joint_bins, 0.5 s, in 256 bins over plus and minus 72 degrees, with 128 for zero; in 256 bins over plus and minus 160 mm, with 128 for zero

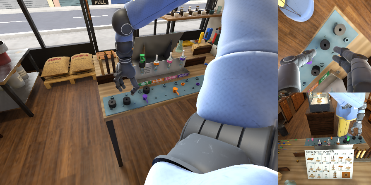R joints -27 129 22 132 -58 16 143, 556 -402 908, 2 0 -100, 98 18 2, 52, tips 0 -38 177, 15 37 178, -15 37 178. Torso joints 550. Base. Camera 114 -66 1374, 54 -53 -66, -70 -71 0

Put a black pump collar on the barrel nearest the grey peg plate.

122 128 128 129 131 122 130 88 128 128 128 128 128 128 128 128 128 128 128 128 128
